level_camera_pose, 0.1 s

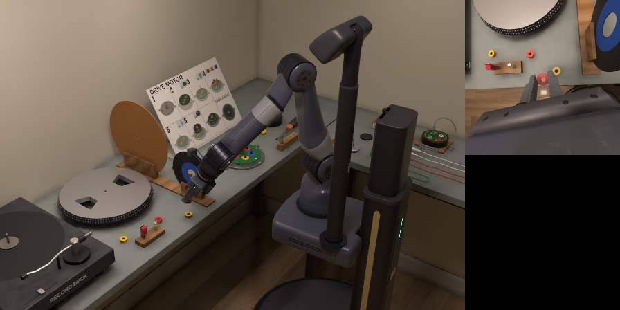R -148 1150 1654, -49 84 23, 44 0 90, 24. Base. Camera 1261, 0 51 86, 100 0 0
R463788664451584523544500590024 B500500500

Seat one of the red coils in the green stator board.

R474785671454584528552500585016
